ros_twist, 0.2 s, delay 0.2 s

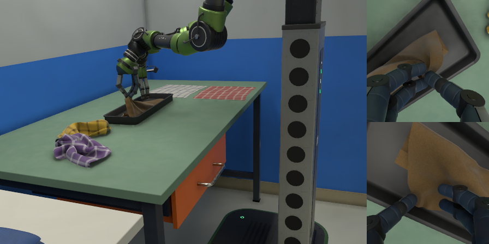R 623 -92 853, -7 0 -100, -68 73 5, 28, tips 0 -23 146, 12 22 147, -12 22 146. L 565 128 909, 10 0 -99, 60 79 7, 0, tips 0 4 145, 12 -10 145, -12 -6 148. Base. Camera -269 1350 1204, 41 -87 -28, -91 -42 -5

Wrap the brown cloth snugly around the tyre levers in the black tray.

right_twist: {linear: {x: 0.007, y: 0.011, z: -0.044}, angular: {x: -0.02, y: -0.08, z: -0.41}}
right_gripper: {position: 0.027}
right_thumb: {thumb_x: 0.000, thumb_y: 0.000, thumb_z: 0.000}
right_index: {index_x: 0.000, index_y: 0.000, index_z: 0.000}
right_middle: {middle_x: 0.000, middle_y: 0.000, middle_z: 0.000}
left_twist: {linear: {x: 0.000, y: 0.000, z: 0.000}, angular: {x: 0.00, y: 0.00, z: 0.00}}
left_gripper: {position: 0.000}
left_thumb: {thumb_x: 0.000, thumb_y: 0.000, thumb_z: 0.000}
left_index: {index_x: 0.000, index_y: 0.000, index_z: 0.000}
left_middle: {middle_x: 0.000, middle_y: 0.000, middle_z: 0.000}
cmd_vel: {linear: {x: 0.000, y: 0.000}, angular: {z: 0.00}}
